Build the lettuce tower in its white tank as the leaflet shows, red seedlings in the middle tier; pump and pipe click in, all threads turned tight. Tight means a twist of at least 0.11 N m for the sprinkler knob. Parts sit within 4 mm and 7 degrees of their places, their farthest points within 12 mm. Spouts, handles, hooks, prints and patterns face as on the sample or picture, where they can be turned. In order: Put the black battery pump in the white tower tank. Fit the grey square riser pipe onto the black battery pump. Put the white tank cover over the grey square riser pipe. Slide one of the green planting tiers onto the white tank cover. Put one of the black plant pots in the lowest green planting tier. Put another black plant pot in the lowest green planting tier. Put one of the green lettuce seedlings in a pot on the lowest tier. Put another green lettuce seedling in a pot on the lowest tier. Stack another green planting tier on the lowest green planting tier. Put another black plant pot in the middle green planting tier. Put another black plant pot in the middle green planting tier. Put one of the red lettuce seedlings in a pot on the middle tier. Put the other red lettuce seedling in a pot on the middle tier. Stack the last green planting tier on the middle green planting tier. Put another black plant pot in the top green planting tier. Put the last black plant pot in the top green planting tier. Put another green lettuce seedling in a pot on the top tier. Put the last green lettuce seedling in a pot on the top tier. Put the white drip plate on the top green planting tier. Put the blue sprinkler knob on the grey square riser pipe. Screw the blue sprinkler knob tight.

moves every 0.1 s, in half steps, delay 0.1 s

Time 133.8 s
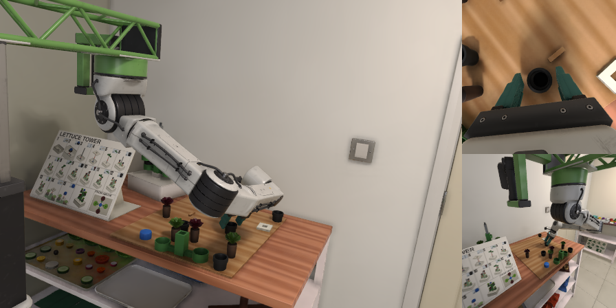C512 R510625555471586541582500558062e495563456

hold
hold
R500500500
hold
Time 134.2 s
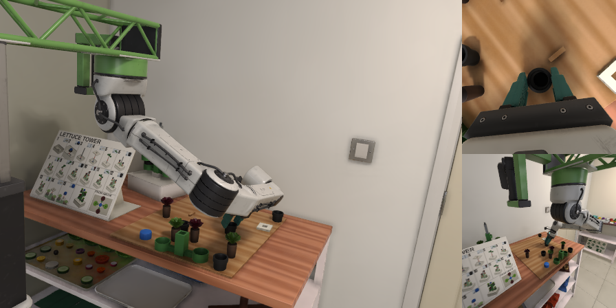C512 R510625555470586541582501558044e495563456

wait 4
R500502500
hold
hold
R500486500
R499468502
R494442508
R487422518
R475416536
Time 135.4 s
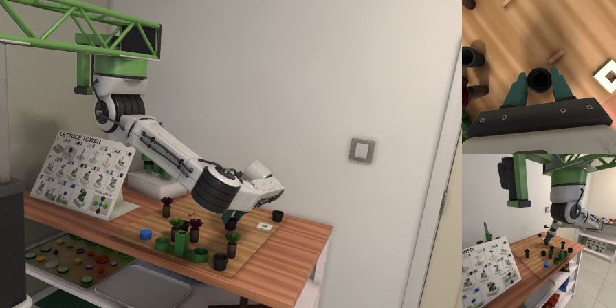C512 R509617556471586541582501558044e498557456

R461420558
R451428573
R446436580
R445444581501500498500
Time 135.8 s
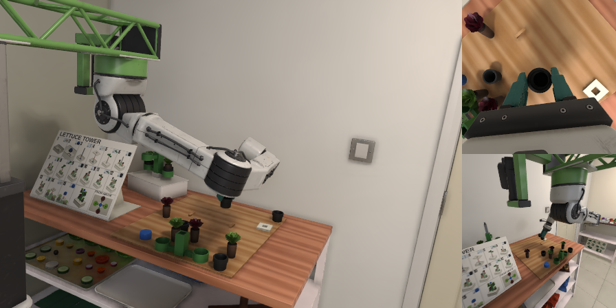C512 R500600569471587541582501558044e506549466

R443448585
R441450583e532476586
R442454586
R441456588
